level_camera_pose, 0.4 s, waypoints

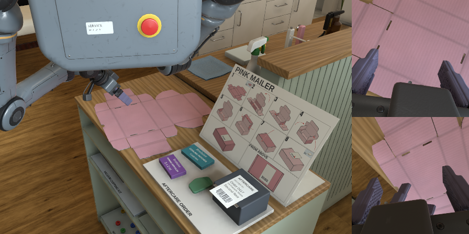R -226 608 1264, 0 100 0, 99 0 15, 94. L -209 686 1158, 42 81 42, 64 6 -77, 94. Base. Camera 801, 0 56 83, 100 -1 0
R443652566500600500599500515094 L448672540542581542564506423094 B500500500

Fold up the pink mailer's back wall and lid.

L454674533550580534557500418094
